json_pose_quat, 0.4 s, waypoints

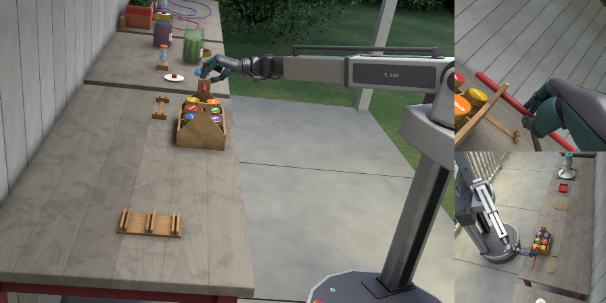R 491 -711 939, 67 -24 -70, 66 -24 71, 9, tips 14 35 122, 23 60 122, 6 59 122, -8 29 64, -17 31 56. Base. Camera 1219 847 1523, -43 -78 -45, -90 42 12
{"arm": {"position": [0.491, -0.711, 0.939], "rotation": [0.316, 0.756, 0.529, 0.221], "gripper": 0.009, "thumb": [0.014, 0.035, 0.122], "index": [0.023, 0.060, 0.122], "middle": [0.006, 0.059, 0.122], "ring": [-0.008, 0.029, 0.064], "little": [-0.017, 0.031, 0.056]}, "base": [0.000, 0.000, 0.000]}

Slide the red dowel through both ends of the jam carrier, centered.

{"arm": {"position": [0.507, -0.672, 0.939], "rotation": [0.316, 0.756, 0.529, 0.220], "gripper": 0.000, "thumb": [0.015, 0.047, 0.118], "index": [0.022, 0.056, 0.121], "middle": [0.005, 0.053, 0.120], "ring": [-0.008, 0.029, 0.062], "little": [-0.017, 0.031, 0.057]}}
